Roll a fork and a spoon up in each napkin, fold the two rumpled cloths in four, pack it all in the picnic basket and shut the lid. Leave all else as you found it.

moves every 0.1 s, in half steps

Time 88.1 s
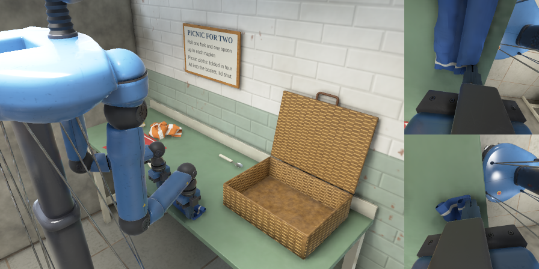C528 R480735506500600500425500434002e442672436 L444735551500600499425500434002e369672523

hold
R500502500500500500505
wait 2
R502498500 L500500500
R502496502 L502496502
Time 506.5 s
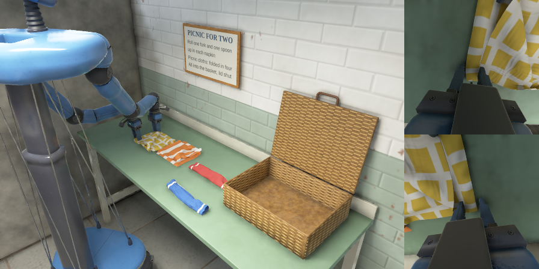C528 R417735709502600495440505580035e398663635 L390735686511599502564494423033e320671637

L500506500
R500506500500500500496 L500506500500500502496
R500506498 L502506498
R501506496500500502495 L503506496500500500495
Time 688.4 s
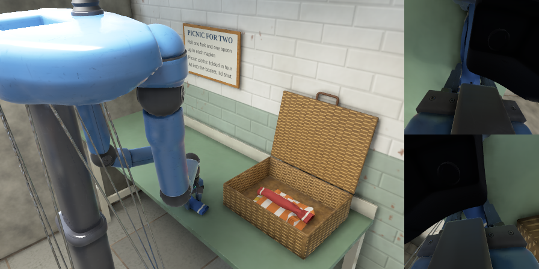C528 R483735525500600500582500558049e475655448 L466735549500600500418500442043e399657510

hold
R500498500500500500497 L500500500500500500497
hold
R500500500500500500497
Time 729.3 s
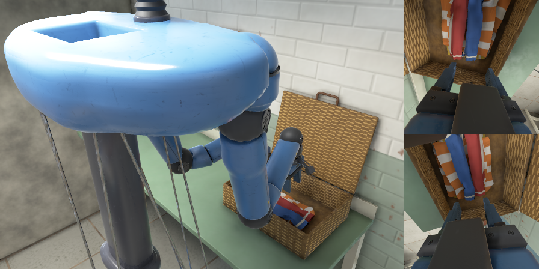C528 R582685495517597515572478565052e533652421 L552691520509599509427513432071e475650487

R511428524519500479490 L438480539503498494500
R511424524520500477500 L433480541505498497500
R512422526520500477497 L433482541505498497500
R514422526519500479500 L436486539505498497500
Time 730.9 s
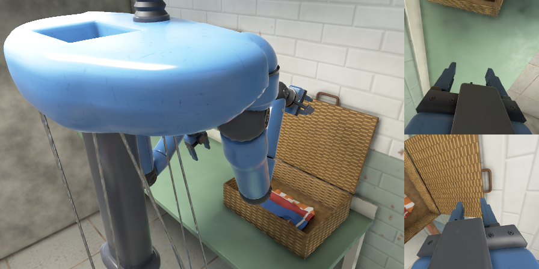C528 R596615526566546560534411531041e536645438 L492684553523595522432532434071e443657475

R516444531514500486500 L449500529505500497500
R511462520509500491500 L465500521
R506476511505500495500 L478500511
R503488505503500496500 L489498504
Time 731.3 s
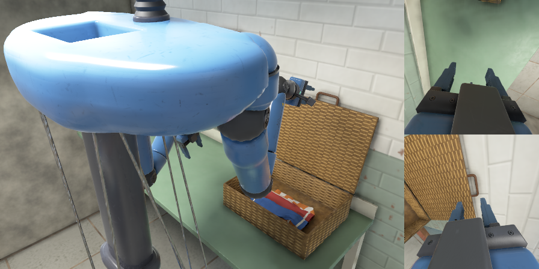C528 R598607530569538562528407525041e537643442 L485684557525594524433534435071e443657474

hold
R500500500
L500500500
R500500500500500500497
R504502503502500498500
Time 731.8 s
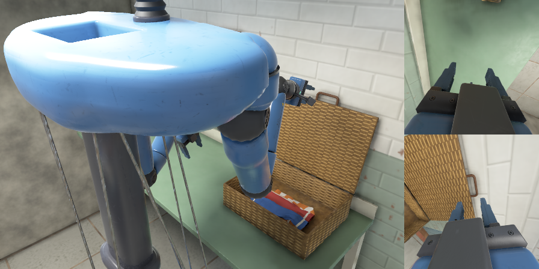C528 R598607530569537562528407525041e537643442 L485684557524594524433534434071e443657474

R511506508505500495500
R520510513510498489500
R528514518514498486490
R535518523517498482500
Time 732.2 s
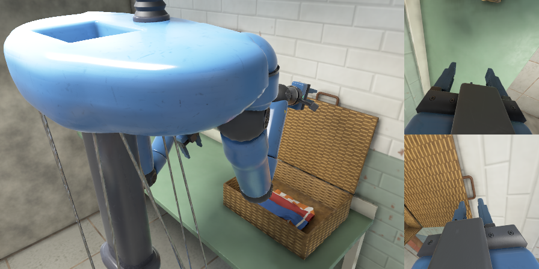C528 R604610534571525566519403517030e537645439 L485684557524594524433534434071e443657474

R540518528519498479497
R542518532517498478500
R540516532517498482500
R538512530514498486500
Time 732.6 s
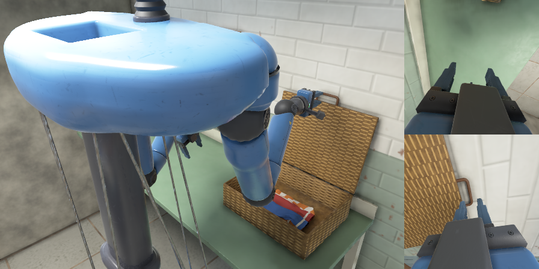C528 R612613540573508568506400506027e538646436 L485683557524594524433534434071e443657474

R532508527510500489500
R524504518505500493500
R515502510503500496500
hold
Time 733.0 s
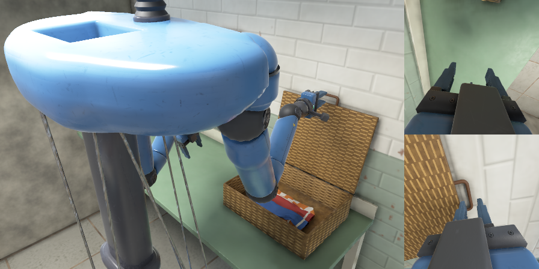C528 R617615545573500569500400501027e540644438 L485684557524594524433534434071e443657474

R500498500
hold
R500500500
hold
R502500500
R504500503
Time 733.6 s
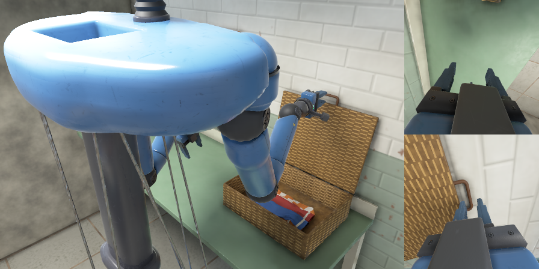C528 R618615545573500569500400500027e540644439 L485684557524594524433534434071e443657474

R505502505
R505502507
R507502507502500500500
R507502507
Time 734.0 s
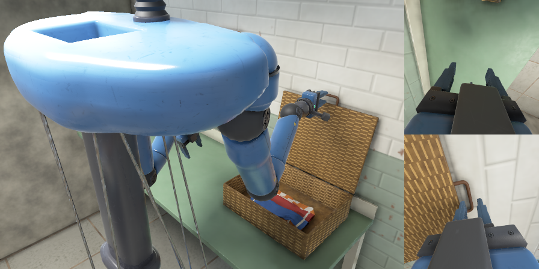C528 R619615546573500569500400500027e541643440 L485684557524594524433534434071e443657474

R507502507
R507500507
R507500507
R507502507
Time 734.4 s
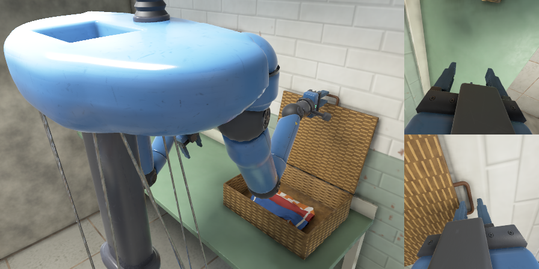C528 R621616548573500569500400500027e542642441 L485684557524594524433534434071e443657474

R507500507
R507500505
R507500505
R505498505
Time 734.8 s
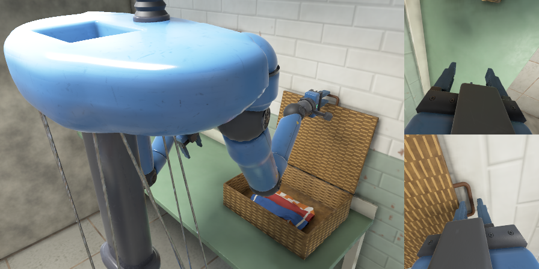C528 R622616550573500569500400500027e543641442 L485684557524594524433534434071e443657474

R505498505
R505500505
R505500505
R505500505
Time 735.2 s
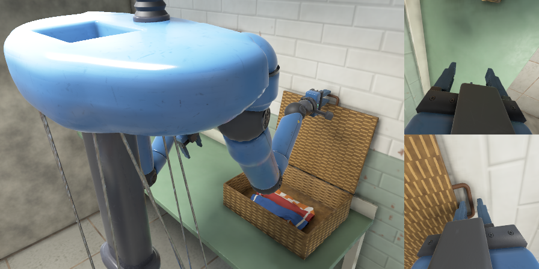C528 R624616551573500569500400500027e544640444 L485684557524594524433534434071e443657474

R507500507
R507498507
R505498505
R505500505
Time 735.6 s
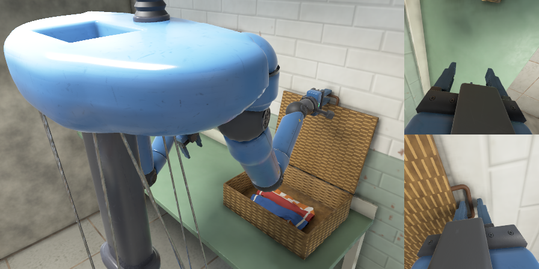C528 R625616552573500569500400500027e545639445 L485684557524594524433534434071e443657474

hold
R504500503
hold
hold
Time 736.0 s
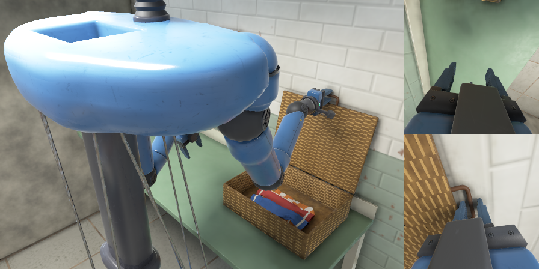C528 R626616553573500569500400500027e546638446 L485684557524594524433534434071e443657474

R500498500
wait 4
R502500500
R502500502
R502498502
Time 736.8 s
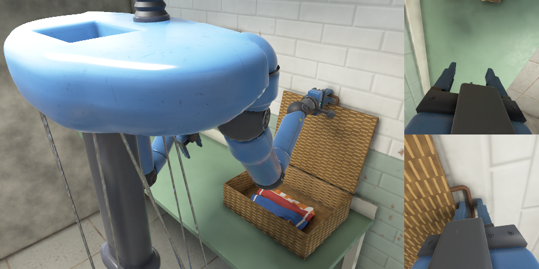C528 R626616553573500569500400500027e546638446 L485684557524594524433534434071e443657474

R502498502
hold
R502500500
R502500502
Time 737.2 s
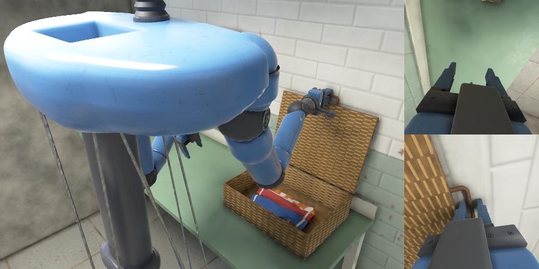C528 R627616554573500569500400500027e546637446 L485684557524594524433534434071e443657474

R502500502
R502500502
hold
R502500500
R502500502
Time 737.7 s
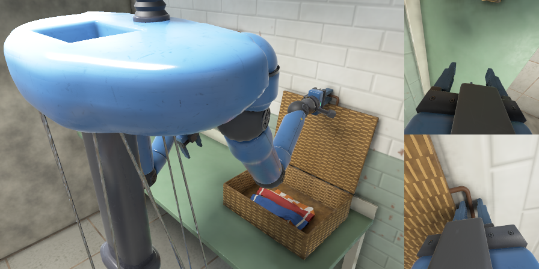C528 R627616554573500569500400500027e547637447 L485684557524594524433534434071e443657474

R504500503
hold
R505500505
hold
R502500500
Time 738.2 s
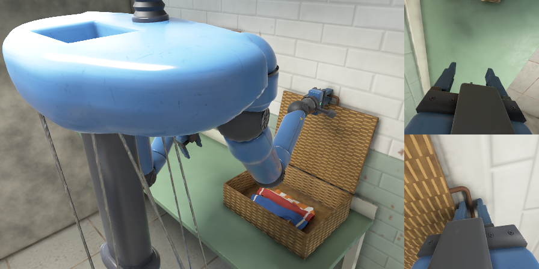C528 R627616554573500569500400500027e547637447 L485683557525594524433534434071e443657474

hold
hold
hold
hold
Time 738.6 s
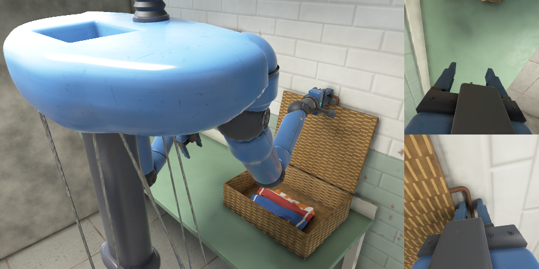C528 R627616554573500569500400500027e547637447 L485683557524594524433534434071e443657474

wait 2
R502502502
hold
R502504502
hold
R502506500
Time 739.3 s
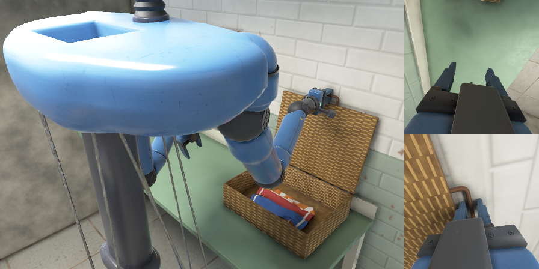C528 R627616554573500569500400499027e547637447 L485683557524594524433534434071e443657474

hold
hold
hold
R500500502498500500497
hold
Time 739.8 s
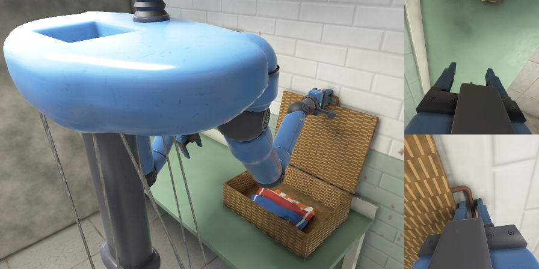C528 R627617554573500569500400500027e547637447 L485683557524594524433534434071e443657474

hold
hold
hold
R502500500500500500497
